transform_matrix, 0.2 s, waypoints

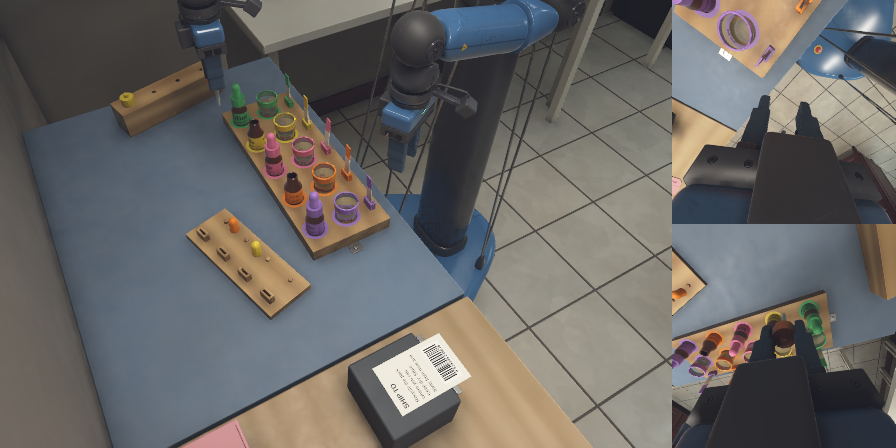R 474 -73 185, 0 -1 -100, -13 -99 1, 27. L 260 238 144, 0 0 -100, -88 -48 0, 35. Base. Camera 695 777 792, -31 -55 -77, -87 49 0
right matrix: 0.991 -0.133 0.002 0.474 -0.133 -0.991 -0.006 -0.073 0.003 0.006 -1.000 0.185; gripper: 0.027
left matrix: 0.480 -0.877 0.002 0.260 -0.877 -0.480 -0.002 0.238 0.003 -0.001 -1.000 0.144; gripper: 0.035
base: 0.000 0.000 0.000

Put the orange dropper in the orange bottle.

right matrix: 0.986 0.169 0.000 0.459 0.169 -0.986 0.000 0.024 0.000 0.000 -1.000 0.196; gripper: 0.014
left matrix: 0.480 -0.877 0.003 0.260 -0.877 -0.480 -0.003 0.239 0.003 -0.001 -1.000 0.144
